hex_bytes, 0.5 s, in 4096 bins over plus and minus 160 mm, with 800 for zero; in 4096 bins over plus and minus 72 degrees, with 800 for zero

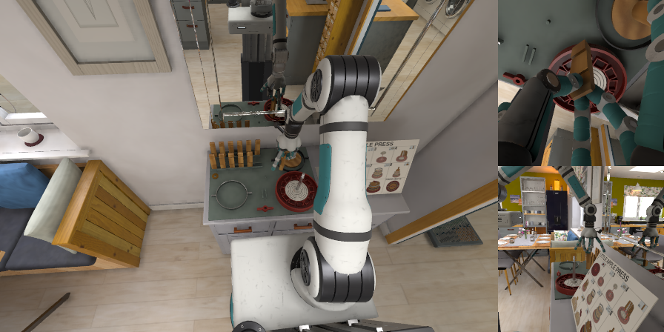R 175 807 598, 0 100 0, 93 0 -37, 6, tips 0 -10 146, 94 -31 143, 7 10 146, -5 9 147, -94 -30 143. Base. Camera 1017, 0 83 55, 100 0 0

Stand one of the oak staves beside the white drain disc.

72BA2B9EF800803B63E908008008007E180D8048008008007F37F180B800800800800800800
